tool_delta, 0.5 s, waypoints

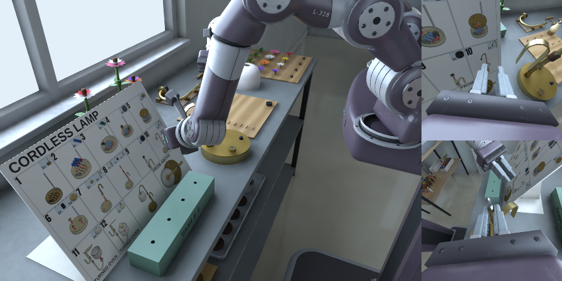R -2 404 885, -15 53 -84, -99 -1 17, 12. L -101 468 731, -41 55 72, 87 -1 50, 20. Base. Camera 1421, 0 55 84, 100 0 0

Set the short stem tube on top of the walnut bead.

R496499503500500500497 L500500500
